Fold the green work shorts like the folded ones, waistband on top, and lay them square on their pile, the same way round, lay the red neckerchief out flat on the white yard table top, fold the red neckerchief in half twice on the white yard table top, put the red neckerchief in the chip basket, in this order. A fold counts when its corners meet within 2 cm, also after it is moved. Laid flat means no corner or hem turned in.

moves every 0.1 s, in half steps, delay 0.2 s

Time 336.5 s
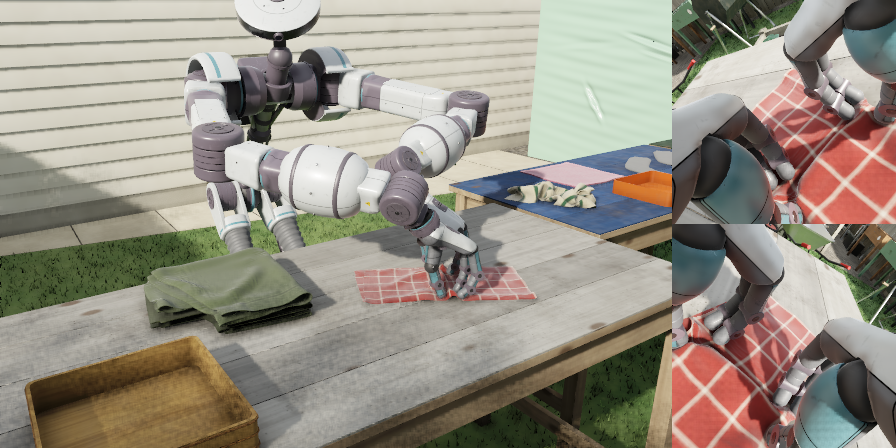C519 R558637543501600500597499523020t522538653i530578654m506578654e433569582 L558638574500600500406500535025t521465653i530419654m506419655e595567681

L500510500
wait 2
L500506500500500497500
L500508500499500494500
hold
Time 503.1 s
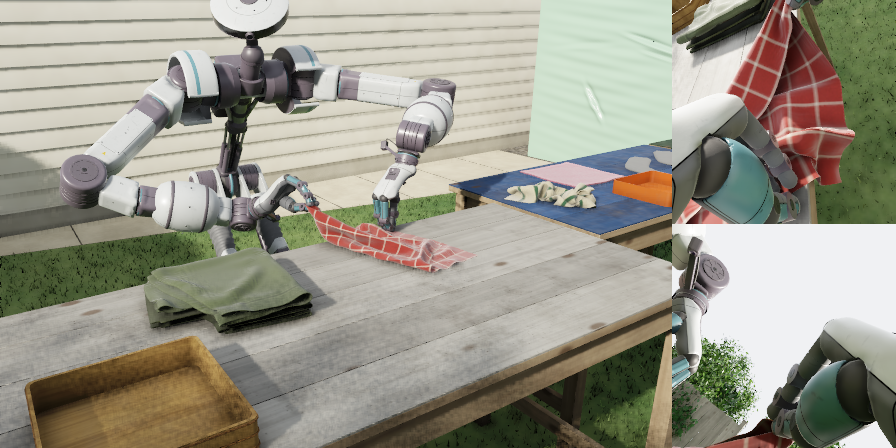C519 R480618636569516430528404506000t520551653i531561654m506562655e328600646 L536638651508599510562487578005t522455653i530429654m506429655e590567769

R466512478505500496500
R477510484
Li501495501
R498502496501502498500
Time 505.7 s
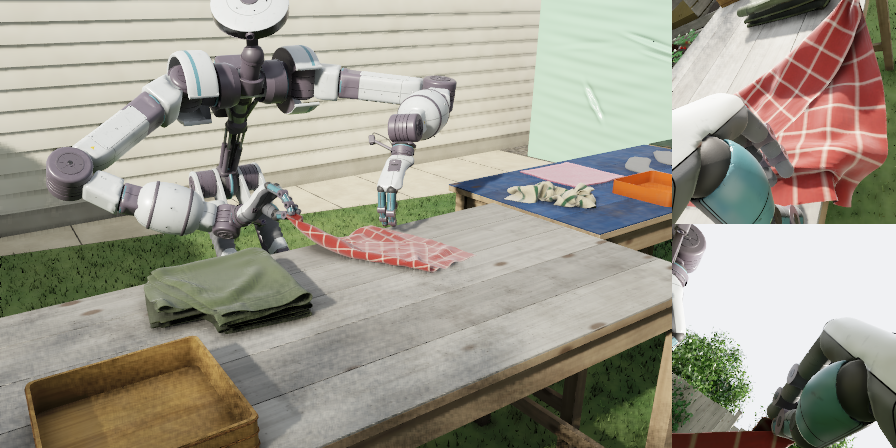C519 R469620629569517430524403500000t520551653i531561654m506562655e319596649 L536632649503600509529491595036t522470653i530414655m506413655e590564773

L502494494496464499500e500502500
L500494493494464501500
L499498494496462502500
L499498494494462501500
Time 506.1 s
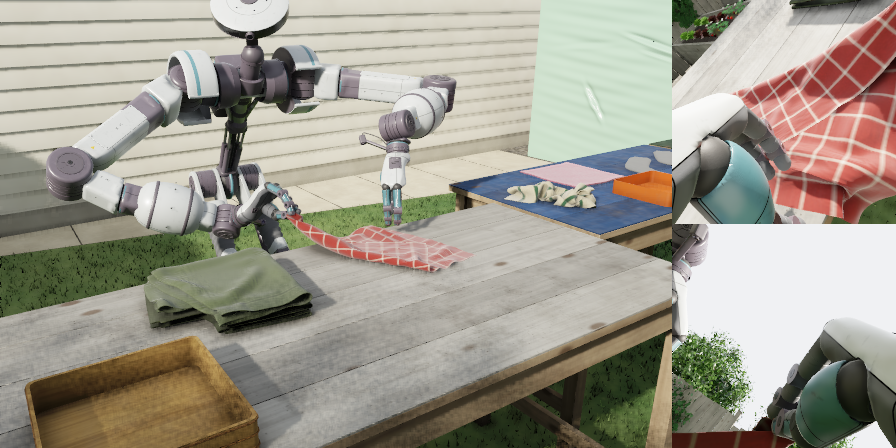C519 R469620629569517430524403500000t520551653i531561654m506562655e319596649 L536630648501600506504494600052t521478653i530406655m506405655e591564773

L501502496496462499500
L499502494497464498500e495504479
L499504494498464499500
L499508492498462499500
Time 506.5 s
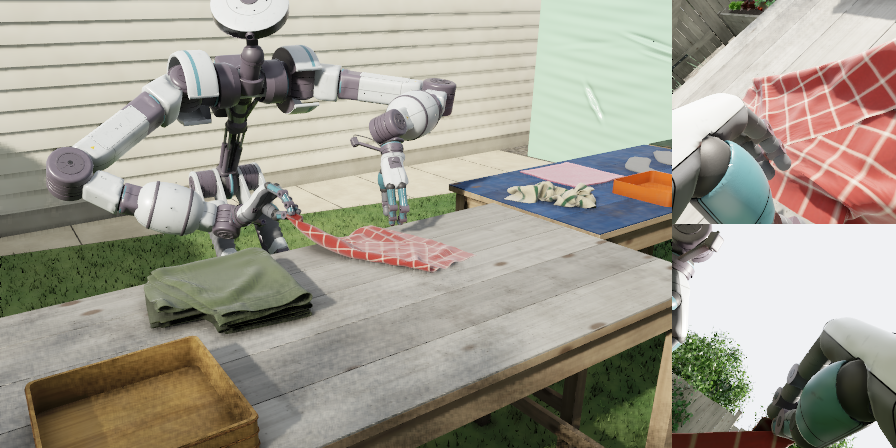C519 R469620629569517430524403500000t520551653i531561654m506562655e319596649 L536630646499600503477497597053t521479653i530406655m506405655e590566772

L499512494500462497500
L499512494498464496500
L498512496498466496500
L498514499498470499500e491510471
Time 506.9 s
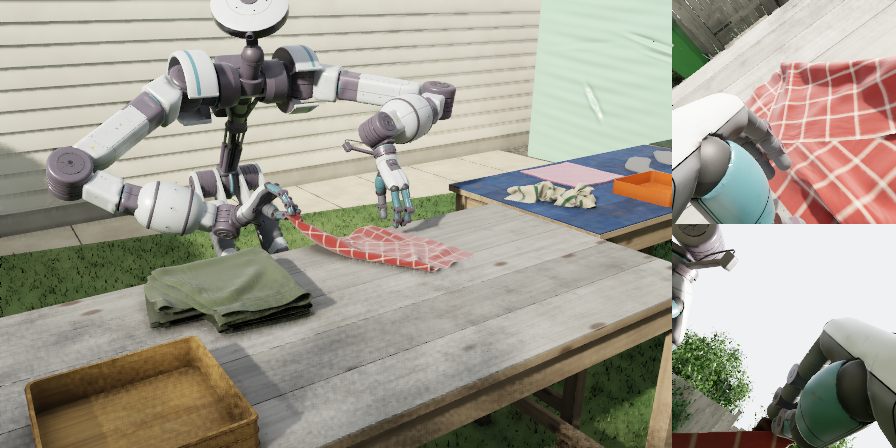C519 R469620629569517430524403500000t520551653i531561654m506562655e319596649 L536631645499600501453498588053t521479653i530406655m506405655e589569767

L498516499500480500500
L500520500501490498500
L502518501501494498500
L499514502
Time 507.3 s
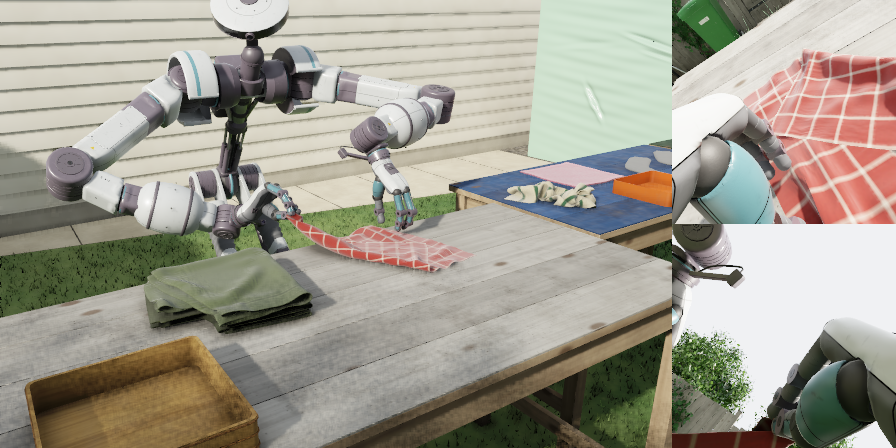C519 R469620629569517430524403500000t520551653i531561654m506562655e319596649 L536634644499600500438500578053t521479653i530406655m506405655e587571762

hold
L500502500
hold
hold
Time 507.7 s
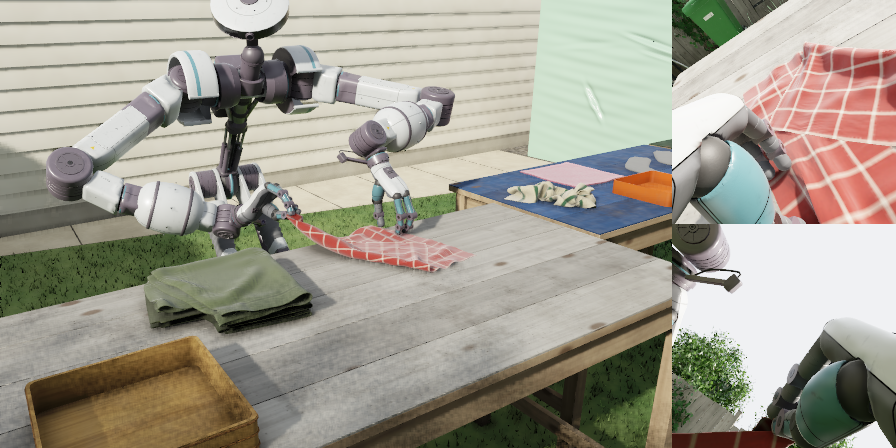C519 R469620629569517430524403500000t520551653i531561654m506562655e319596649 L536637645500600500436500577053t521479653i530406655m506405655e586573761

hold
L500502500
L500506500
L500508500
L500508500
L500508500
L500508500
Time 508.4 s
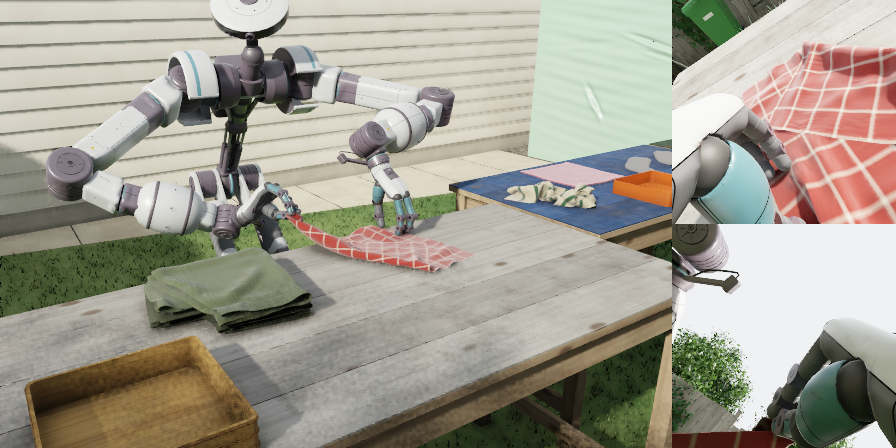C519 R469620629569517430524403500000t520551653i531561654m506562655e319596649 L536637645500600500436500577053t521479653i530406655m506405655e586573761

L500510500
L500508500
Li500499500
hold
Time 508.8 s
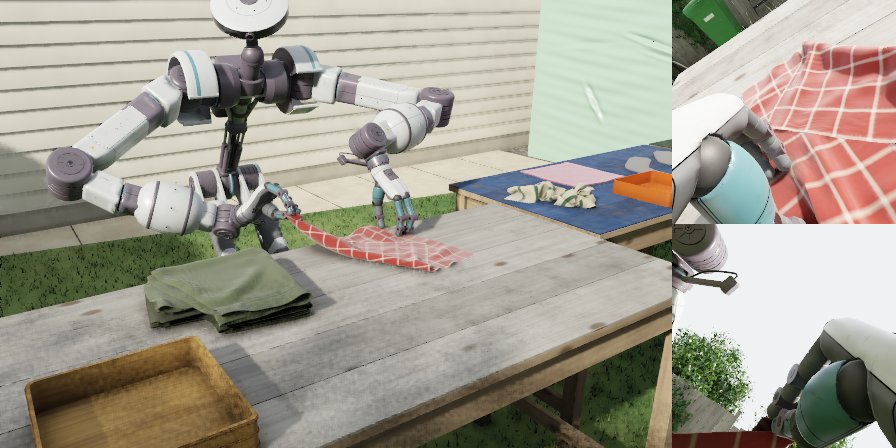C519 R469620629569517430524403500000t520551653i531561654m506562655e319596649 L536638645500600500436500577053t521479653i530406655m506406654e586574761

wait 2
L499508502t500496500i500503500m500503500
Lt500495500i500505500m500505500
hold
L499508502t500496500i500505500m500505500
Lt500496500i500505500m500504500
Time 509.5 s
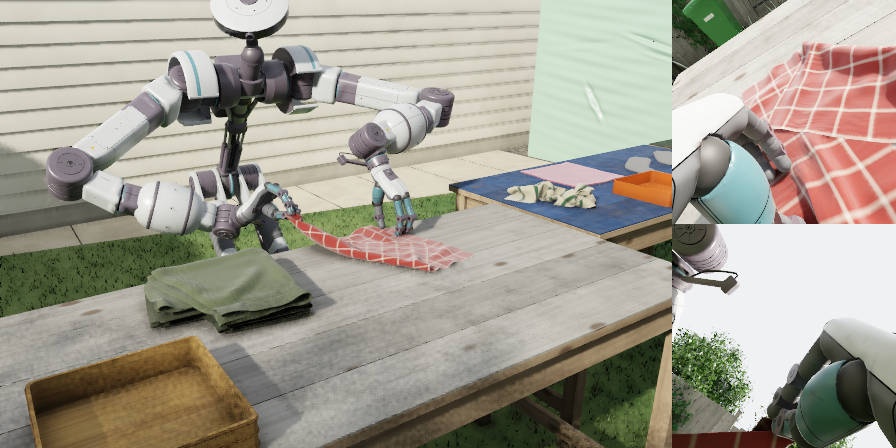C519 R469620629569517430524403500000t520551653i531561654m506562655e319596649 L536638645500600500436500577048t521477653i530408654m506409654e586574761

L499508502m500504500
L499508502502500501500t500496500i500505500m500504500
Lt500496500i500505500m500504500
Lt500496500i500505500m500504500
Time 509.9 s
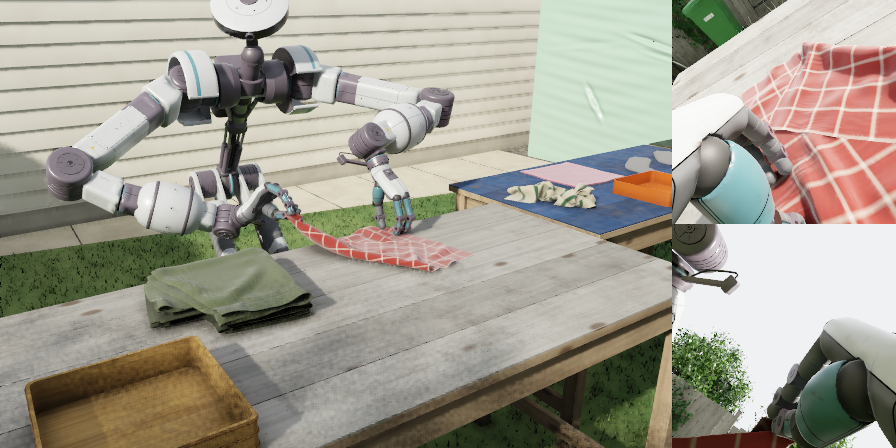C519 R469620629569517430524403500000t520551653i531561654m506562655e319596649 L536638645500600500436500577040t521474653i530412655m506414654e586574761

L498508503t500495500i500506500m500504500
Li500506500m500504500
Lt500495500i500506500m500504500
L498508503503500502500t500495500i500506500m500504500
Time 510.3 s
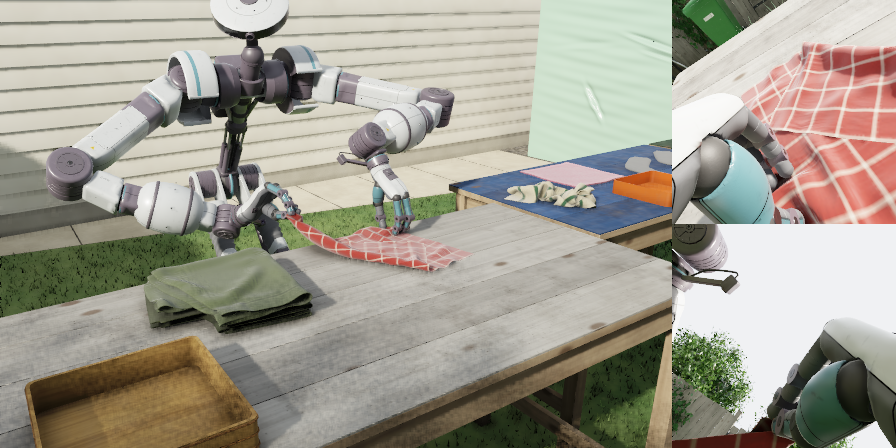C519 R469620629569517430524403500000t520551653i531561654m506562655e319596649 L535638645500600500436500577031t521469653i530416655m506419654e586574761

Lt500495500i500507500m500504500
Lt500495500i500507499m500505500
Lt500495500i500507499m500505500
Lt500495500i500507499m500505500
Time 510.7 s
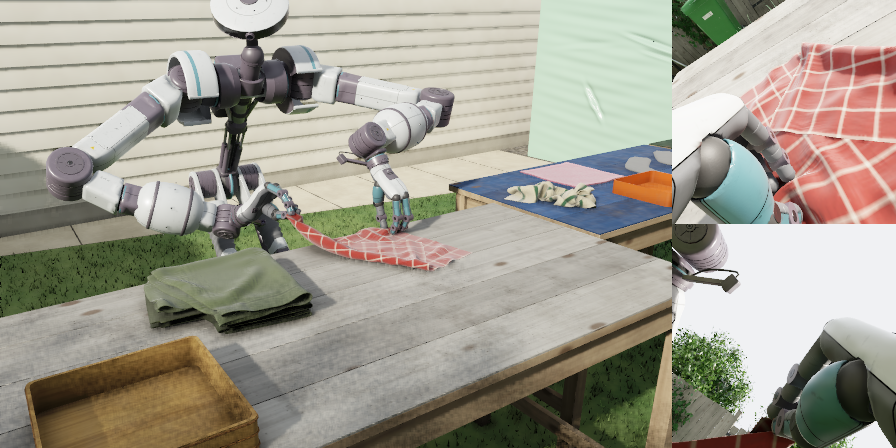C519 R469620629569517430524403500000t520551653i531561654m506562655e319596649 L535638645499600500436499577020t521464653i530422655m506424654e586574761

L498508503t500495500m500505500
Lt500495500i500504500m500505500
Lt500494500i500504500m500505500
Lt500494499i500504500m500505500
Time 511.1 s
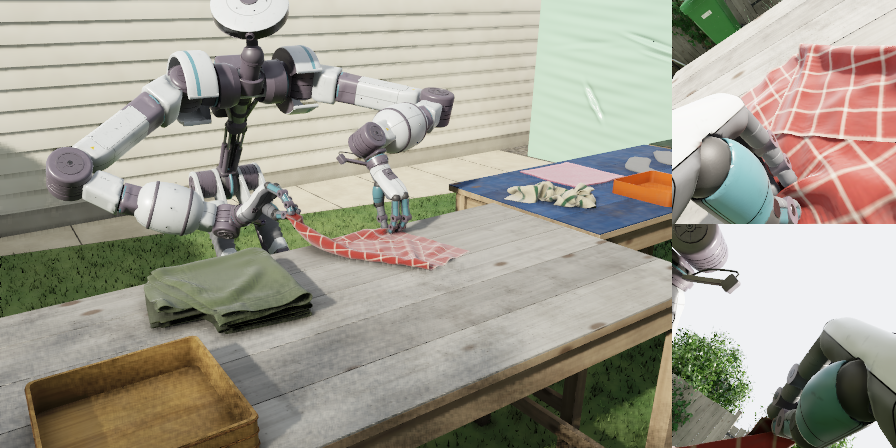C519 R469620629569517430524403500000t520551653i531561654m506562655e319596649 L535638646499600501436499577009t521459654i530429654m506430654e586574761

Lt500493499i500505500m500505500
Lt500492499i500505500m500505500
Li500505500m500505500
Lt500499500i500505500
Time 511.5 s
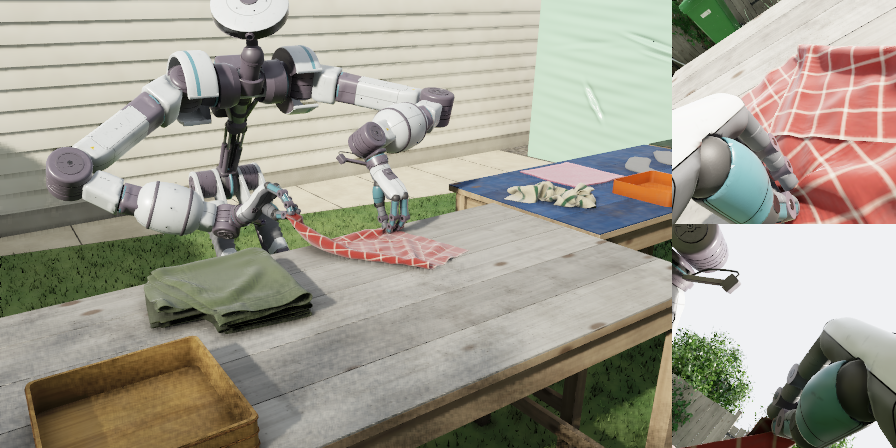C519 R469620629569517430524403500000t520551653i531561654m506562655e319596649 L535638645499600501436498577000t521454653i530434655m506436655e586574761

Lt501487496i500508497m500505498
L500508503t503474491i499516494m501508496
Lt504464485i499520490m501512493
hold
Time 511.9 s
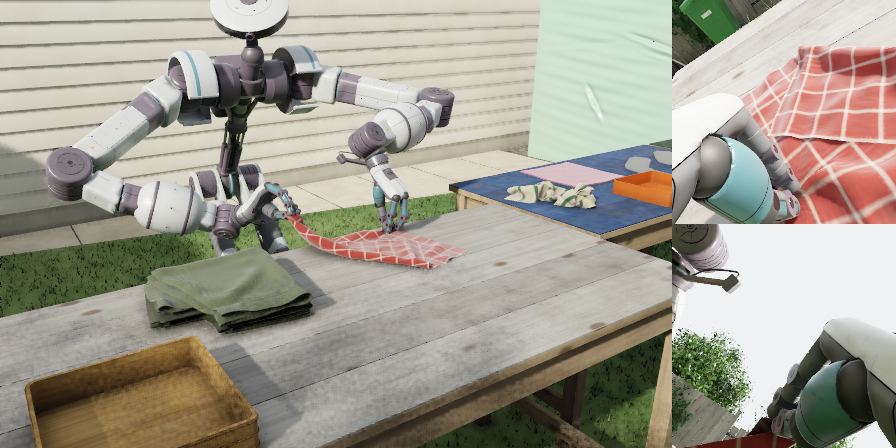C519 R469620629569517430524403500000t520551653i531561654m506562655e319596649 L535638645499600501436499577000t521455654i530438655m506438655e586574761

Lm501512494
hold
hold
hold
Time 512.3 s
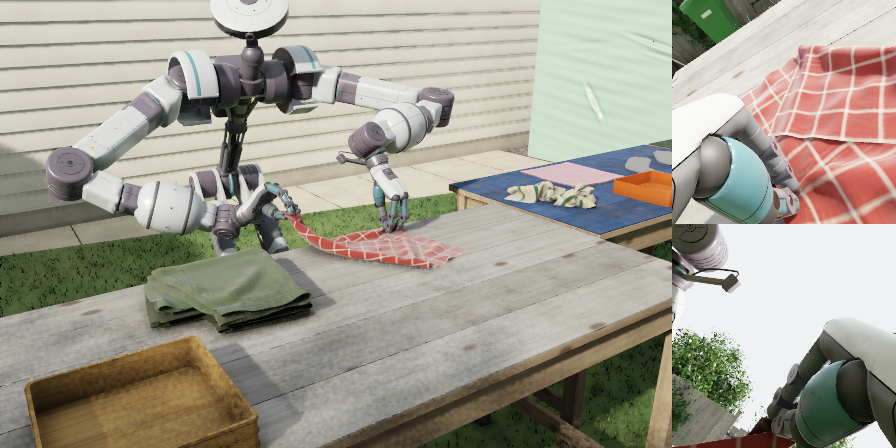C519 R469620629569517430524403500000t520551653i531561654m506562655e319596649 L535638646499600501436499577000t522453654i529436655m506438655e586574761

hold
L500494500
L500486503498502499500
L499472504497504498500
L499462509497506498500
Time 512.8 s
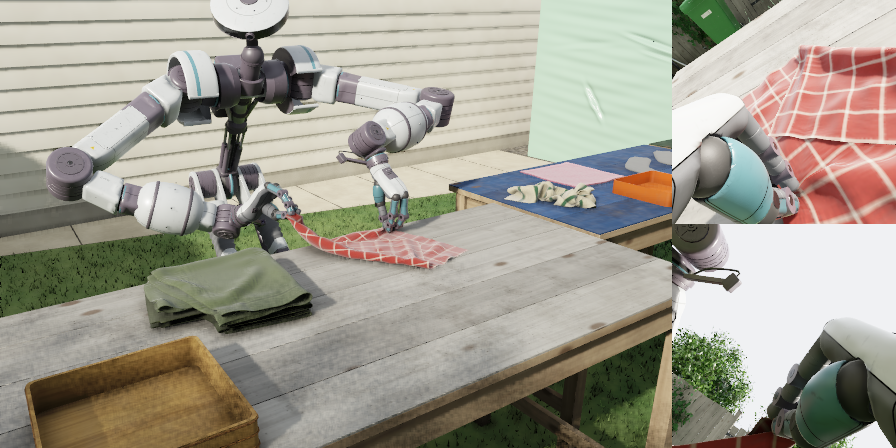C519 R469620629569517430524403500000t520551653i531561654m506562655e319596649 L535637646499600501436499577000t521452654i529436655m507439655e586573761

L499452509497506498500
L500454507497506498500e506476512
L498458506497504498500e506476509
L499464504497504498500
